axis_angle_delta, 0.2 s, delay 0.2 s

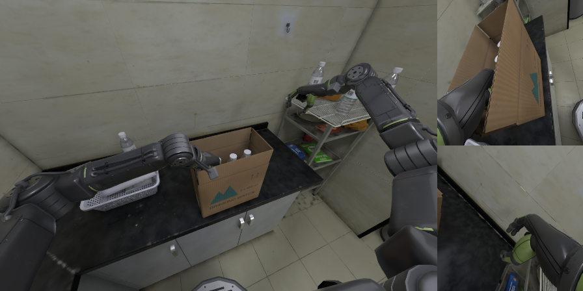R 621 -475 1143, 23 11 -97, 88 41 25, 46, tips 15 16 124, 23 78 126, 7 78 125, -10 40 66, -21 39 59. L 436 -56 1000, -2 6 -100, -63 78 6, 19, tips 15 -29 124, 24 -61 125, 6 -66 125, -10 -43 56, -22 -42 51. Base. Head -12 41. Camera 109 -20 1443, 74 -16 -66, -21 -98 0

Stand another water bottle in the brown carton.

right position: -0.1 0.0 0.0; thumb: 0.0 0.0 0.0; index: 0.0 0.0 0.0; middle: 0.0 0.0 0.0; ring: 0.0 0.0 0.0; little: 0.0 0.0 0.0
left position: -0.2 0.2 -0.3; rotation: 1.00 0.02 0.03 0.3; gripper: 0.4; thumb: 0.2 -2.1 -0.7; index: -0.1 0.5 -0.2; middle: -0.1 1.6 -0.7; ring: 0.0 0.0 0.0; little: 0.0 0.0 0.0
base: 0.0 0.0 0.0
